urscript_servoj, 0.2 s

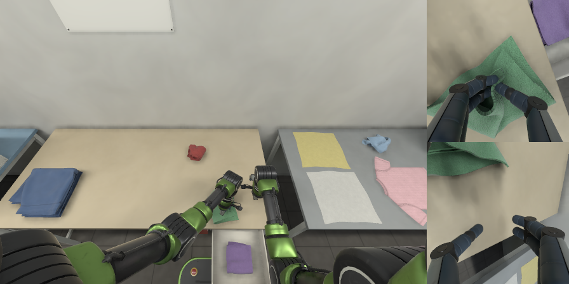R joints -1 -2 95 0 -103 1, 506 -214 882, 51 0 -86, 86 0 51, 50, tips 0 -34 146, 12 33 147, -12 33 147. L joints -39 21 53 7 -108 5, 412 -71 806, 5 -11 -99, -84 54 -10, 0, tips 0 4 140, 12 -8 144, -12 -10 145. Torso joints 762. Base. Head 0 52. Camera 109 -1 1762, 62 0 -78, 0 -100 0
servoj([-0.0191, -0.0284, 1.6596, 0.0053, -1.7944, 0.0192]) # right
rq_move(155) # right
set_thumb([0.000, -0.034, 0.146]) # right
set_index([0.012, 0.033, 0.147]) # right
set_middle([-0.012, 0.033, 0.147]) # right
servoj([-0.6789, 0.3654, 0.9206, 0.1154, -1.8787, 0.0841]) # left
rq_move(255) # left
set_thumb([0.000, 0.004, 0.140]) # left
set_index([0.012, -0.008, 0.144]) # left
set_middle([-0.012, -0.010, 0.145]) # left
set_torso([0.762])
set_base([0.000, 0.000, 0.0000])
set_head([0.0007, 0.8999])

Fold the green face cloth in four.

rq_move(154) # right
servoj([-0.6790, 0.3659, 0.9192, 0.1155, -1.8780, 0.0840]) # left
set_thumb([0.000, -0.013, 0.131]) # left
set_index([0.012, 0.008, 0.136]) # left
set_middle([-0.012, 0.009, 0.136]) # left
set_base([0.000, 0.000, 0.0001])
set_head([0.0036, 0.9006])
